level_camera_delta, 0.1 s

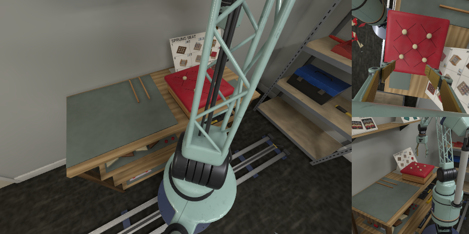R 220 404 698, 0 100 0, -49 0 87, 110. Base. Head -58 54. Camera 687, 0 81 59, 100 0 0

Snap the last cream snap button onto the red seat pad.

done
